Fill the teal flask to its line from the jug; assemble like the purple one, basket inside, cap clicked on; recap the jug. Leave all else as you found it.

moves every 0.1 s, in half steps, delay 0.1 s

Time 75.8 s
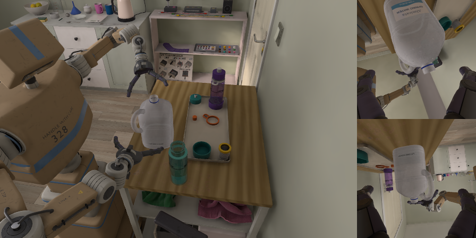C540 R458667411513536592403487519126t500405632i500594633e410628303 L462648470516559421596471497126t500595632i500406634e410618560

R526540545510490488500 L520584553471502531500
R526538545510492488500 L525584544471500531500
R524538546510494488500 L527586531470502529500
R522536547510494488500 L528586519469504527500
R521532545508494489500 L524582499472506519500
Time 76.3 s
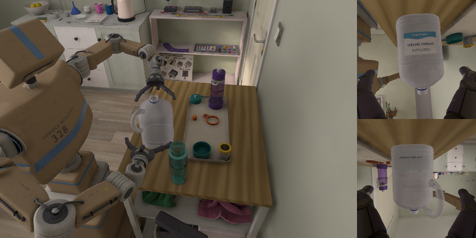C540 R465678424509526596401496510126t500405632i500594633e420638316 L469671482499536407600499499126t500595632i500406634e409627560

R518526540507496492500 L519568479478506509500
R511516530 L508544462485506497500
R505508522504500498500 L501520459490504489500
R500502513 L499506471
hold
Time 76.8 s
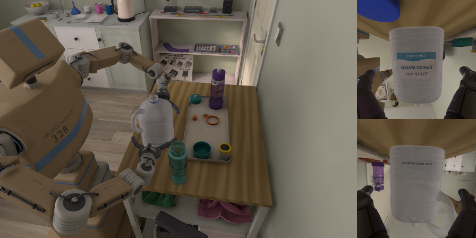C540 R469684433506521598400500506126t500405632i500594633e424646327 L472684476493520402600501492126t500595632i500406634e420638553

hold
hold
hold
R498498496
L498496496
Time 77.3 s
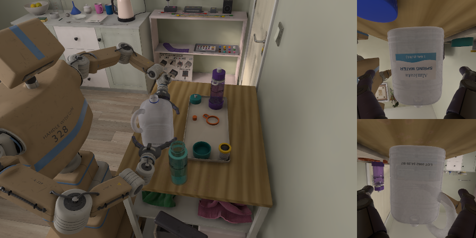C540 R469684434507521598400500507126t500405632i500594633e424647328 L472684475493521402600500493126t500595632i500406634e421638553

R498498496
L498496496
hold
hold
R498498514t500502501i500499500 L497498481t500499501i500501501
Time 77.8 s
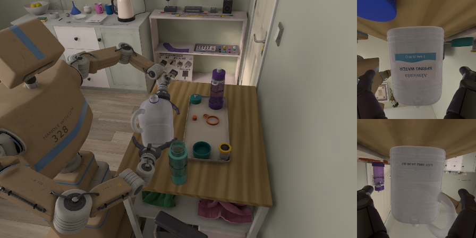C540 R469684433507521597400500507126t500405632i500594633e424647328 L472684475493521402600500493126t500595632i500406634e421638553

R500500531t500506504i500492505 L495500464t500495503i500508505
R501502542i500495503 L496502457t500495504i500505504
R501502542t500509507i500495504 L495502460t500497502i500503502
R500500536500502500500t500503503i500496503 L493502461t500489506i500516507
R500500527t500503503i500496503 L495500469t500497503i500505504e511500490
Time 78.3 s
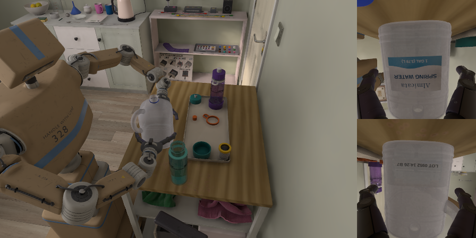C540 R470685443507521598400500507126t500413638i500588637e426648335 L472685466493521402600501493126t500590636i500411637e423640551

R499498516t500505503i500495503 L496498479t500498502
Ri500496503 Lt500500501i500499501
R497498499t500505503i500496503 Lt500496503i500496498
Rt500503502 Li500497498
Rt500503502i500495503 Lt500495503
